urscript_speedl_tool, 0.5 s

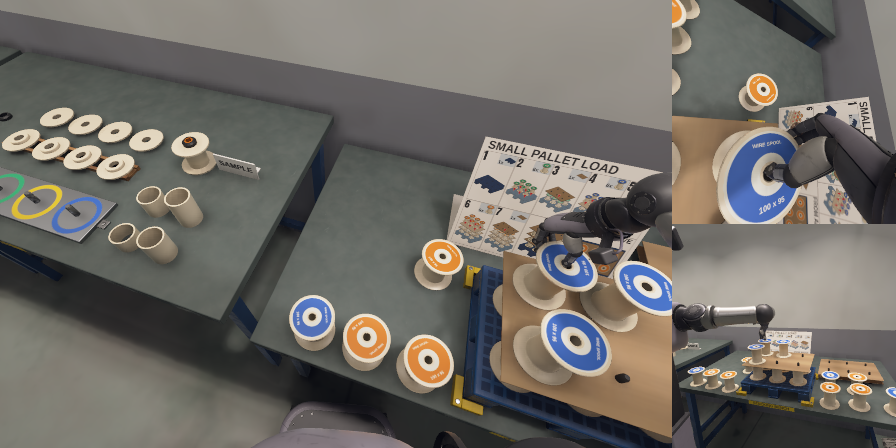R 398 501 273, 19 94 -28, -42 34 84, 19, tips 12 20 104, 17 53 105, 3 49 105, -11 47 101. Base. Camera 757, 0 82 57, 100 0 0

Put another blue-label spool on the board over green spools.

speedl(in_tool([0.000, 0.013, -0.008, 0.00, 0.00, 0.00]), a=5)
rq_move(123)
set_thumb([0.000, -0.033, 0.002])
set_index([0.000, 0.030, 0.000])
set_middle([0.000, 0.035, 0.000])
set_ring([0.000, 0.034, 0.001])
set_base([0.000, 0.000, 0.000])
